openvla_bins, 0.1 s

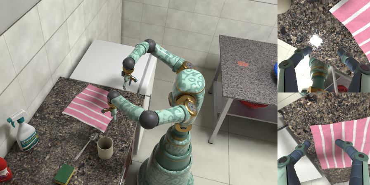R -68 -36 1563, -7 71 70, -54 56 -62, 35, tips 0 -25 97, 0 22 97. L -142 146 1467, -8 71 70, -32 -68 66, 36, tips 0 25 97, 0 -22 97. Camera 1272, 8 -71 -70

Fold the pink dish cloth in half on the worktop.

126 129 130 127 135 135 58 128 135 126 128 114 124 116 132 140 128 120 119 74 128 129 127 128 134 126
